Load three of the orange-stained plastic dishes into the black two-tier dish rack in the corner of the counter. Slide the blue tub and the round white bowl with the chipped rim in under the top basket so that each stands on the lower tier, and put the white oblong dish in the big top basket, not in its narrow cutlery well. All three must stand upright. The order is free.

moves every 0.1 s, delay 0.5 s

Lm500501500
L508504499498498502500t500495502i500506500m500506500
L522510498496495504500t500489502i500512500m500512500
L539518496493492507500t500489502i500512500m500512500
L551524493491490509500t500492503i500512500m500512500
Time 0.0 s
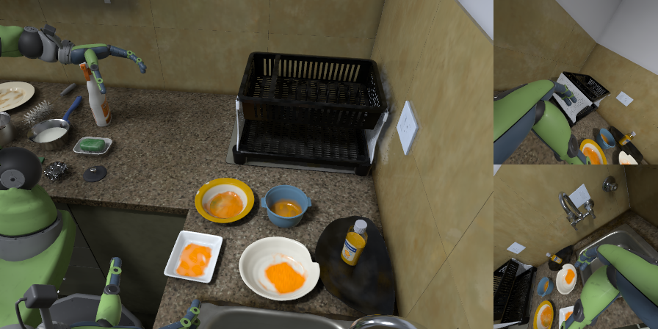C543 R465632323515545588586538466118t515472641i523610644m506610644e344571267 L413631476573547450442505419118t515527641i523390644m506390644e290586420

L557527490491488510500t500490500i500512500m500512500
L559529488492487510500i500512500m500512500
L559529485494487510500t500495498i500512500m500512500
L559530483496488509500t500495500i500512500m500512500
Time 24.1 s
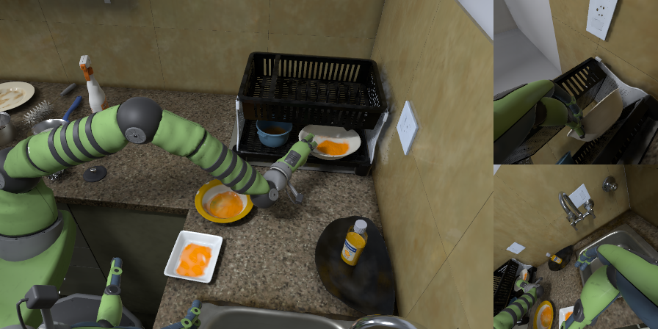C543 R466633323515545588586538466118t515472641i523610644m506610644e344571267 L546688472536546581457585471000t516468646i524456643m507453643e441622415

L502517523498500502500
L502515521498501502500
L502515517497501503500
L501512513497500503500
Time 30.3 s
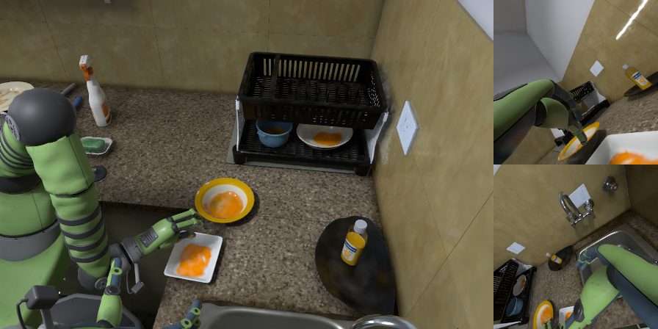C543 R466633323515545588586538466118t515472641i523610644m506610644e344571267 L463697395559557557450582471024t515479647i523439644m506439644e412595380

L483501485
hold
hold
L500500501500500500500
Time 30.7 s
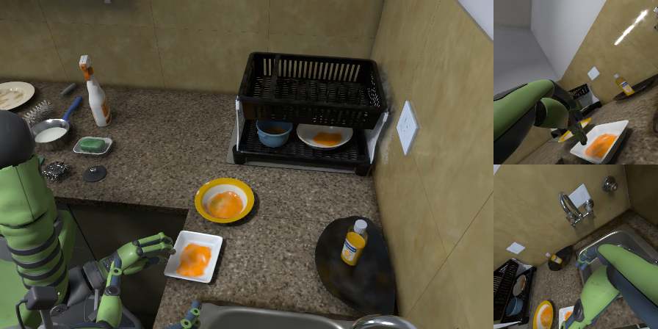C543 R466633322515545588586538466118t515472641i523610644m506610644e344571267 L446699375564559548451580466024t515479647i523439644m506439644e397596362

L500501502
L503509505501500499500
L506519508501501498500
L510525511
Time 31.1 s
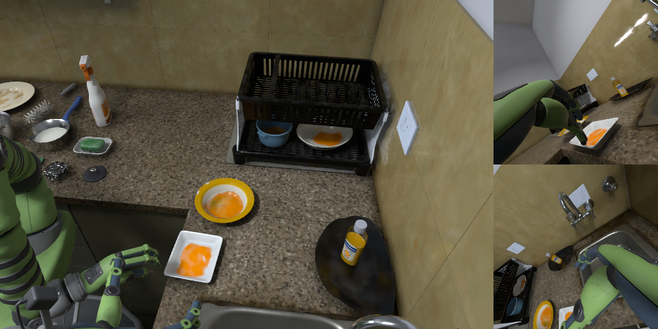C543 R466633323515545588586538466118t515472641i523610644m506610644e344571267 L442700371565560546451580465024t515479647i523439644m506439644e392596358

L511526511
L511521510
L509516508
L505509505
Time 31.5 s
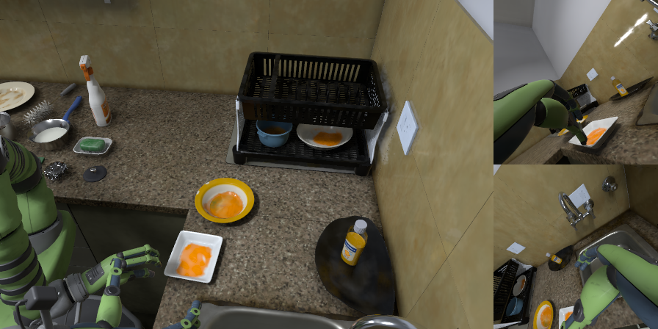C543 R466633322515545588586538466118t515472641i523610644m506610644e344571267 L443702371565560547451580466024t515479647i523439644m506439644e392597358

hold
hold
hold
L500501501t500497500i500504500m500503500
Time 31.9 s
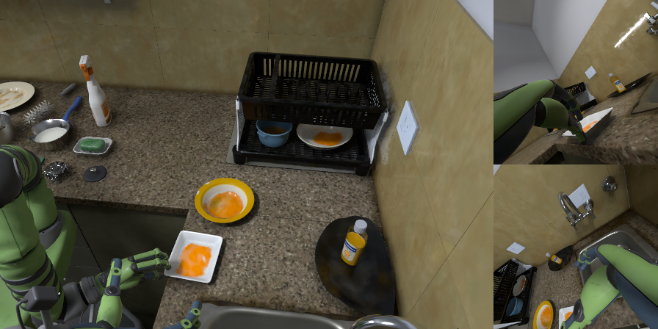C543 R466633322515545588586538466118t515472641i523610644m506610644e344571267 L447710375567559546452581466024t515479647i523439644m506439644e397605353

L500503501t500495500i500506500m500505500
L501504502t500495500i500506500m500505500
L501504502t500495500i500506500m500506500
L501504502t500496500i500506500m500506500
L501505502t500496500i500506500m500506500
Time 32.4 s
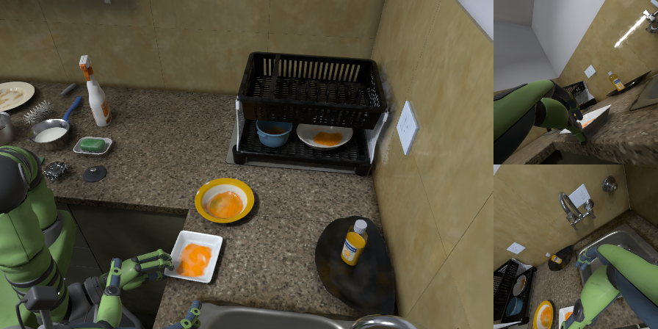C543 R466633322515545588586538466118t515472641i523610644m506610644e344571267 L448712375566559546452581466024t515479647i523439644m506439644e398607352

L501504502t500496499i500507499m500506499
L501504502t500496499i500502499m500501499
Lt501496500i499504498m500502499
Lt501487500i497509496m499505498
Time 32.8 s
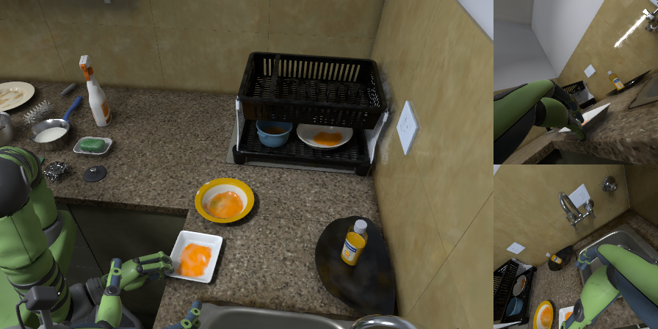C543 R466633322515545588586538466118t515472641i523610644m506610644e344571267 L448713376566559546452581466009t515472647i523448644m506447644e399609351

Lt502479499i496515493m499509496
Lt502476498i496516492
Lt503475497i497516492m500510495
hold
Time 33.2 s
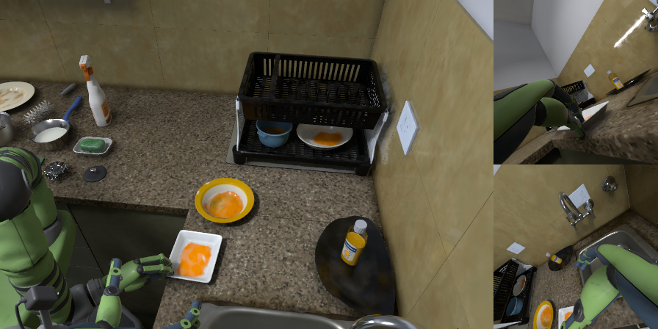C543 R466633322515545588586538466118t515472641i523610644m506610644e344571267 L448714376567559546452581466005t514470646i524450645m507449644e400610351

hold
L501486502502499498500i496515493
L502470502503499495500
L502452502505500492500
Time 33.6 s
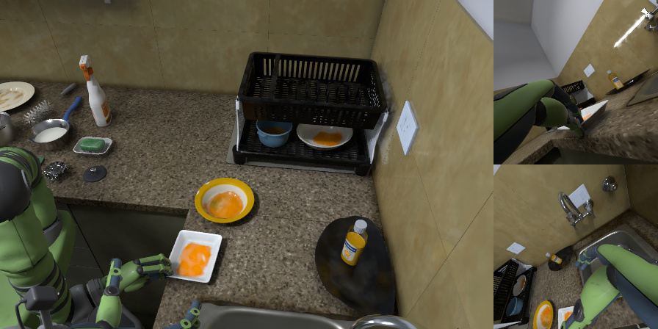C543 R466633322515545588586538466118t515472641i523610644m506610644e344571267 L448714376567559546452581466002t513468647i522452644m506450644e400610350

L500444503506500491500t504484498i498510495m499508496e467467509
L503440507506500491500t504485499i498509496e466464514
L509440512505499492500e473464521
L518444523504499494500t504481499i497510495e489465534
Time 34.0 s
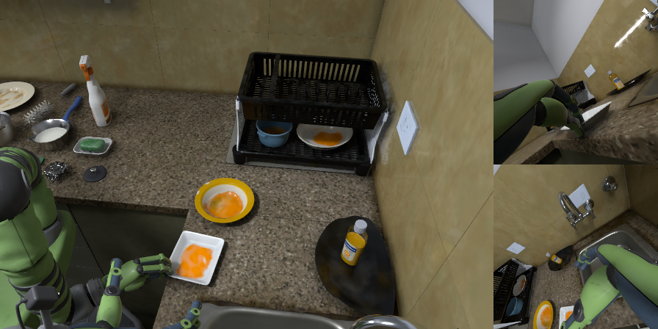C543 R466633322515545588586538466118t515472641i523610644m506610644e344571267 L448712376567557547453582467001t514468646i523453644m507451644e399610351

L526450532503499496500t504479498i497512494m498509495
L532456540502499497500t504476497i497514493m498510494
L536459543501499498500
L537461545500498499500
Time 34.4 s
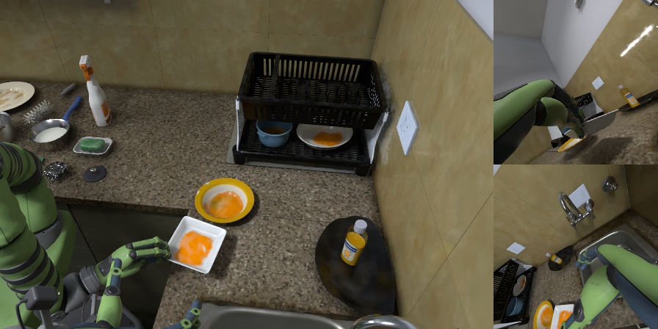C543 R466633322515545588586538466118t515472641i523610644m506610644e344571267 L450693377572548551461588473001t514468646i523454644m507451644e390599354

L537462546
L537462546
L537462546500499499500
L538463546
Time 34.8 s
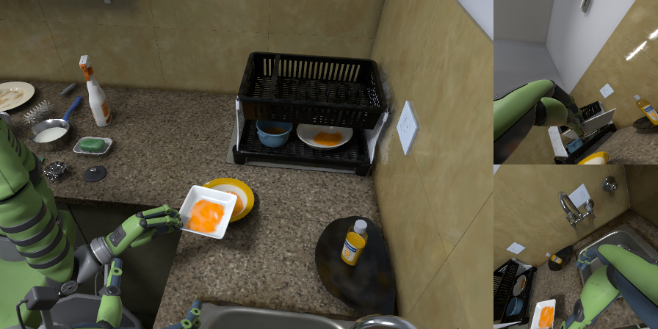C543 R466633322515545588586538466118t515472641i523610644m506610644e344571267 L459676388573543553465590475001t514468646i523454644m506451644e388587368

L539465547500499499500
L540468548501499499500
L540470548500498499500e502495543
L541472549e504498538
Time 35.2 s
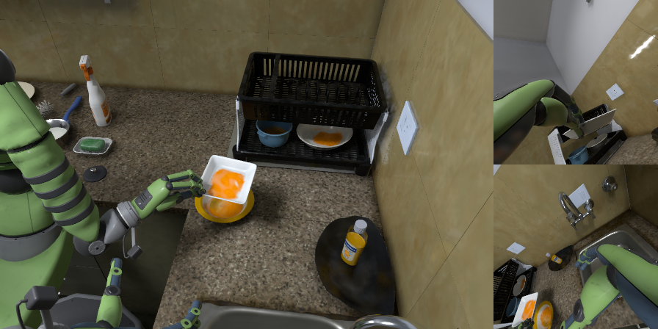C543 R466633323515545588586538466118t515472641i523610644m506610644e344571267 L474662406572543555465590474001t514468646i523454644m506451644e389576391

L541474550500498499500
L542478551
L543481551
L544485552500499500500
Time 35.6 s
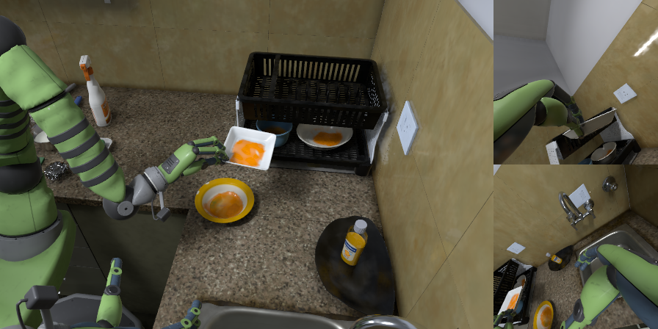C543 R466633323515545588586538466118t515472641i523610644m506610644e344571267 L487651422571543556466590474001t514468646i523454644m506451644e388573407

L544487552t505476497i496513493
L544491552500498499500
L545493552
L545497552500499499500
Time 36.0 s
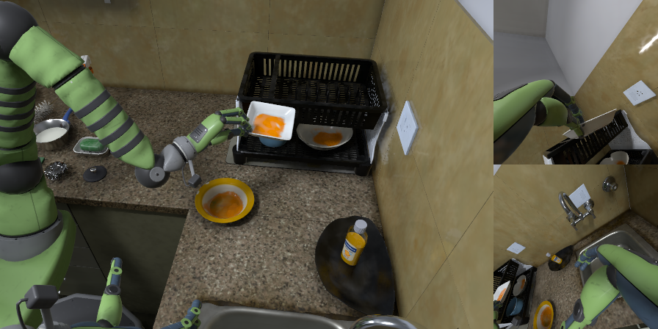C543 R466633323515545588586538466118t515472641i523610644m506610644e344571267 L501643440570543558467590473001t514468646i523454644m506451644e390573417

L545499551500499500500
L545502551500499500500
L545503552500499499500
L545505552500499499500
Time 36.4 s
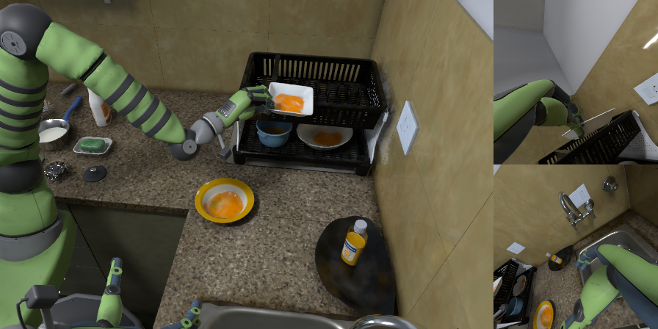C543 R466633323515545588586538466118t515472641i523610644m506610644e344571267 L515639456568543559468590472000t514467646i522453644m506451644e395575420

L544505551500499499500
L541505546500499499500
L535504538500499499500
L522503524
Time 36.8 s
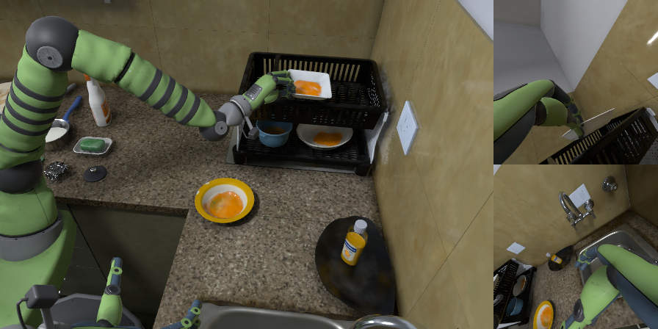C543 R466633323515545588586538466118t515472641i523610644m506610644e344571267 L532639477567543561468590472000t514467646i522453644m506451644e409584422

L511501510
hold
hold
hold
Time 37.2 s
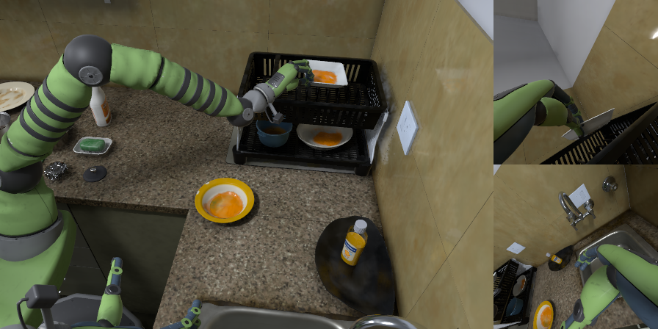C543 R466633323515545588586538466118t515472641i523610644m506610644e344571267 L544641493566542562469591472000t514467646i522453644m506451644e419592425

hold
hold
hold
L499499499
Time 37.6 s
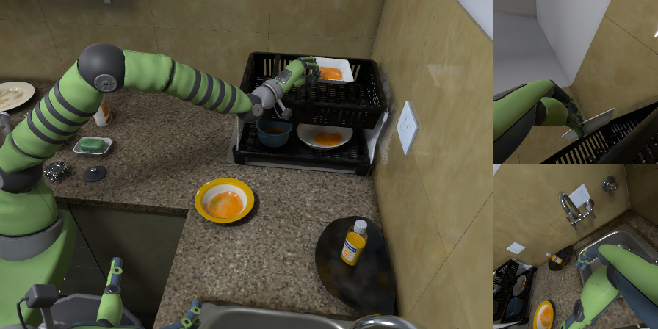C543 R466633323515545588586538466118t515472641i523610644m506610644e344571267 L549641497566542562469591471000t514467646i522453644m506451644e424597427

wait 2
L498505500498500502500
L497512501497500503500
L498521503495500505500
L499525505495500505500
L500523504495500506500
L499516503495500505500i498513494
L499508501496500504500
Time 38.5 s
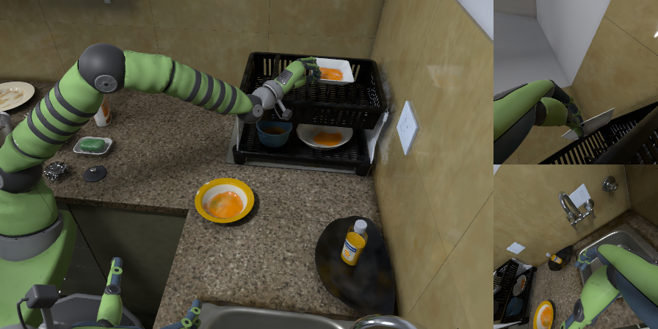C543 R466633323515545588586538466118t515472641i523610644m506610644e344571267 L549643497566544562468590470000t514467646i522453644m506451644e424597427

hold
L499501500
hold
hold
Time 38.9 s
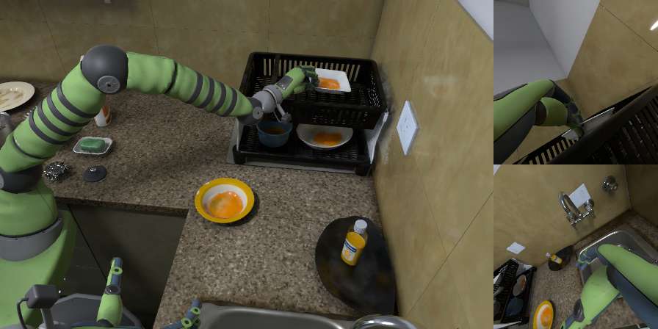C543 R466633323515545588586538466118t515472641i523610644m506610644e344571267 L549651498563551559463586465000t514467646i522453644m506451644e425599428

L499499500500500500500
hold
hold
hold
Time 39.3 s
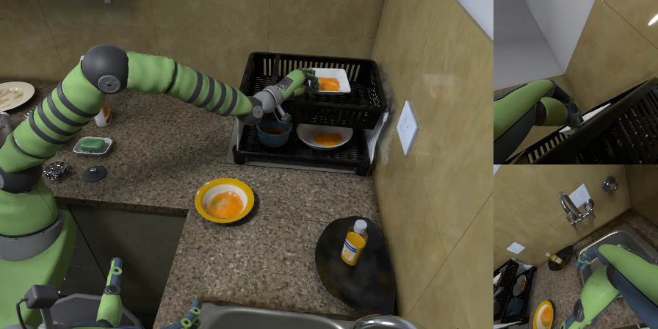C543 R466633323515545588586538466118t515472641i523610644m506610644e344571267 L548652498562554558461584463001t514467646i522453644m506451644e425598428

L499499500500500500500t503477497
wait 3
Lt502484499i498510496m500508497
L499500500t501495500i500503499m500502499
L499501500499500501500t500501500i500499500m500499500
Lt500501500i500499500m500498500
Lt500501500i499498499m500498499
Lt500502500i500498499m500498499
Lt500506500i500492499m500494499
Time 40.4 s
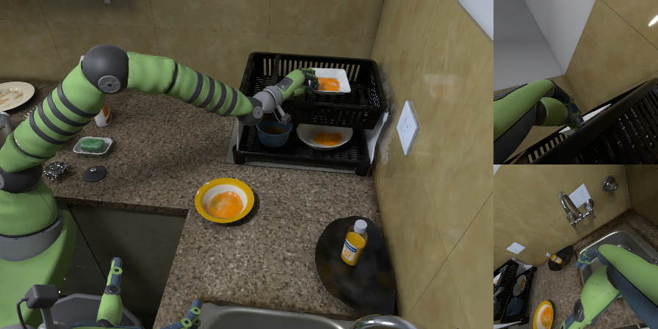C543 R466633323515545588586538466118t515472641i523610644m506610644e344571267 L548652498562553558461585464001t514467646i522453644m506451644e425598428

Lt501508500i500489499m500492500
Lt501505500i500490499m500495500
Li501497500
Li501501501m500501500
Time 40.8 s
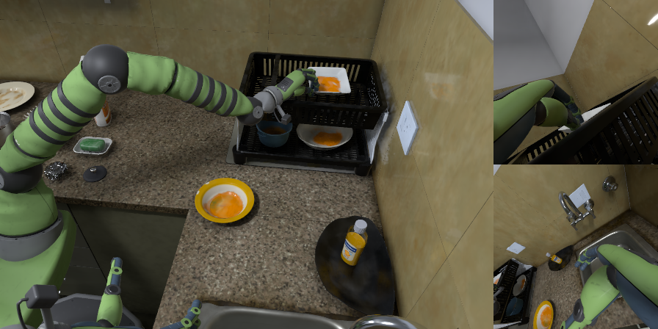C543 R466633323515545588586538466118t515472641i523610644m506610644e344571267 L548653498561554557461584463005t514470646i522450645m506448644e425598428

Li500503501
Li500502500
hold
L499498500
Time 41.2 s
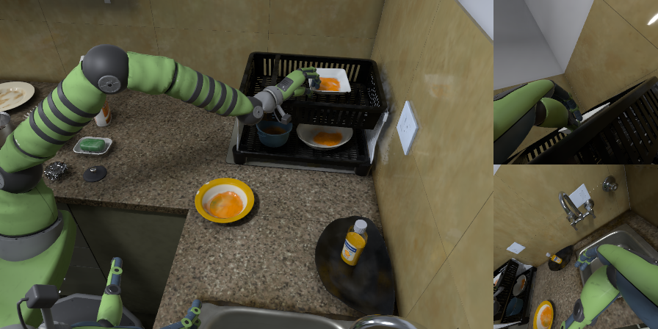C543 R466633323515545588586538466118t515472641i523610644m506610644e344571267 L548653498561554557461584463020t515476646i522440643m506441643e425598428

hold
hold
hold
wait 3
L498499501
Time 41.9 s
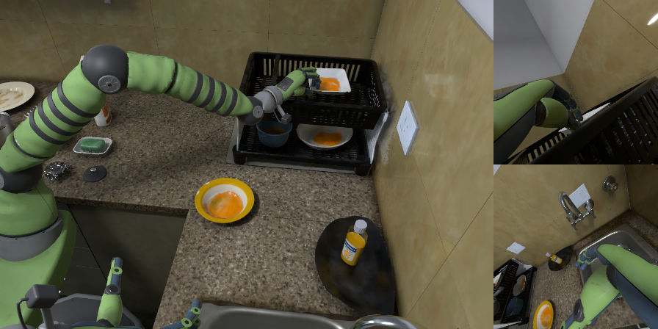C543 R466633323515545588586538466118t515472641i523610644m506610644e344571267 L548653498561554557461584463019t515476646i523442644m506442643e425598428

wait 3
L498497499i500499500
L494489494t500507500i500494500m500494500
L488479488t500513500i500488500m500488500
L482470479t500517499i500484500m500484500
L478466471t500513499i500488500m500488500
L477467460
L476469451
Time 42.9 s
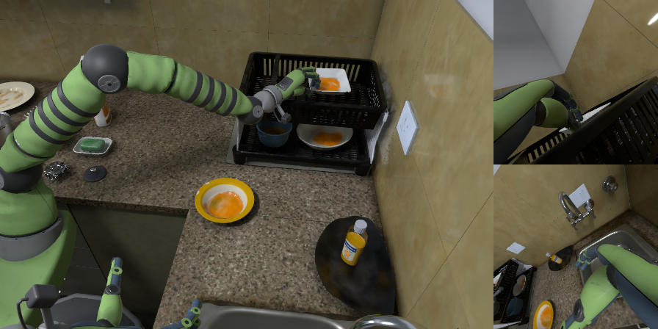C543 R466633323515545588586538466118t515472641i523610644m506610644e344571267 L548653498561554557461584463019t515476646i523442644m506442643e425598428

L476471445
L477473443
L480477441500500501500
L484482440499500502500
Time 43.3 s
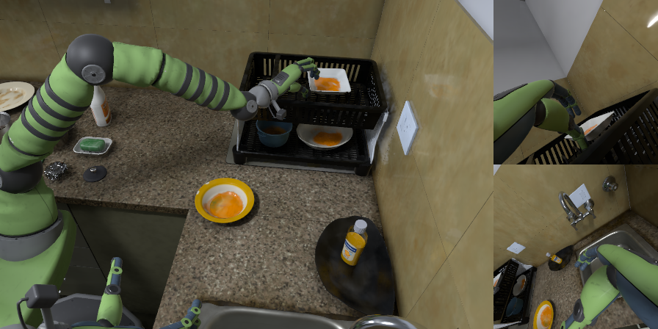C543 R466633323515545588586538466118t515472641i523610644m506610644e344571267 L543643491562554557461584463053t515493646i523425644m506425643e415589426

L488487445
L492491455
L495495472
hold
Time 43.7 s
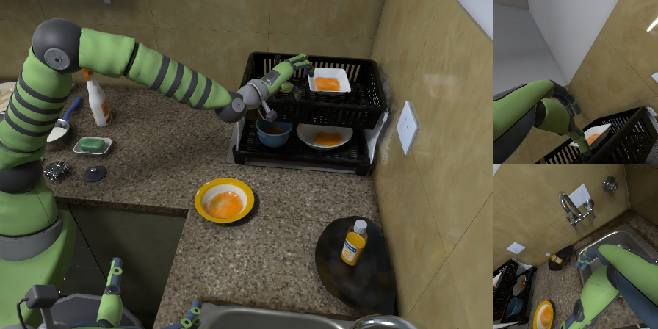C543 R466633323515545588586538466118t515472641i523610644m506610644e344571267 L535633472562554557461584463056t515495646i523424644m506424643e404580421

hold
hold
hold
hold
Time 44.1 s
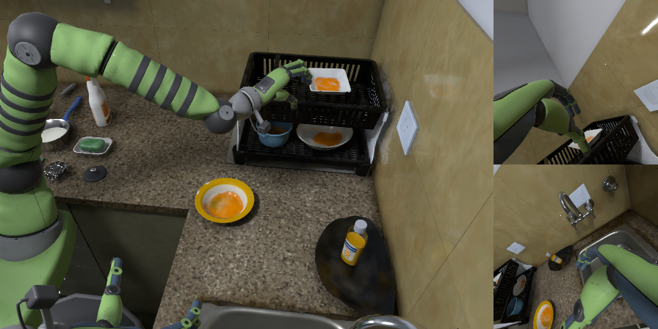C543 R466633323515545588586538466118t515472641i523610644m506610644e344571267 L532629454561556557459583462056t515495646i523424644m506424643e400578416

hold
hold
hold
hold
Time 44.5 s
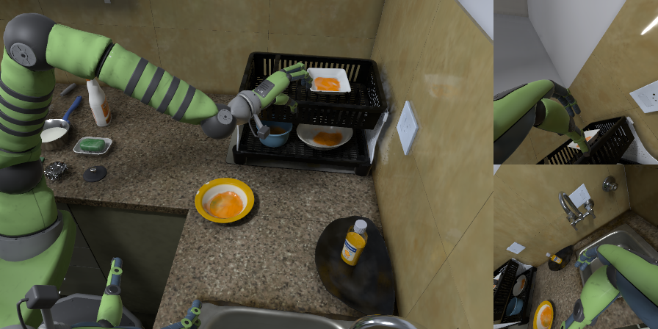C543 R466633323515545588586538466118t515472641i523610644m506610644e344571267 L532629452561556557459583462056t515495646i523424644m506424643e400578416

hold
hold
hold
hold
